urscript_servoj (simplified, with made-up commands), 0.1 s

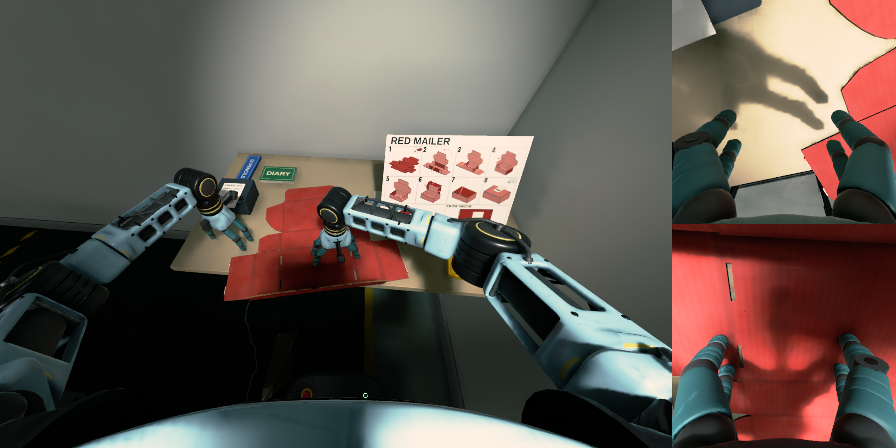R joints 64 9 -86 71 65 -81 -37, 480 3 15, 1 0 -100, -18 98 0, 112, tips 19 -66 131, 19 66 131, -19 66 131, -19 -66 131. L joints 49 46 -54 75 63 -86 89, 528 332 35, 0 0 -100, -37 -93 0, 99, tips 19 57 132, 19 -58 131, -19 -58 131, -19 58 132. Torso joints 724. Base. Head 0 52. Camera 127 1 617, 61 0 -79, 0 -100 0
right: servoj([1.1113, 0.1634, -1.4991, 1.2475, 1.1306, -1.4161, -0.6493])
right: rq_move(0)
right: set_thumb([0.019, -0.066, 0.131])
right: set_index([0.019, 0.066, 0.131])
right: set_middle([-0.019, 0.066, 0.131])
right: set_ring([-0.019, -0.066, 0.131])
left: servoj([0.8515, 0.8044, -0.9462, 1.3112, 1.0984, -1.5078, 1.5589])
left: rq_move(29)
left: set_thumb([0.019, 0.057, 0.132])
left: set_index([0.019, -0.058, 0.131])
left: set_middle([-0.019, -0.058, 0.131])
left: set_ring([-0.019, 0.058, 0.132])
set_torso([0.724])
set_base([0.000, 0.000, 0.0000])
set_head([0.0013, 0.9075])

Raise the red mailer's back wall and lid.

right: servoj([1.1021, 0.1556, -1.5072, 1.2330, 1.1276, -1.4071, -0.6567])
right: rq_move(25)
right: set_thumb([0.019, -0.063, 0.133])
right: set_index([0.019, 0.064, 0.132])
right: set_middle([-0.019, 0.066, 0.130])
right: set_ring([-0.019, -0.061, 0.133])
left: servoj([0.8371, 0.7570, -0.9646, 1.2496, 1.0640, -1.4556, 1.5453])
left: rq_move(28)
left: set_thumb([0.019, 0.058, 0.132])
left: set_middle([-0.019, -0.057, 0.131])
left: set_ring([-0.019, 0.058, 0.131])
set_base([0.000, 0.000, 0.0001])
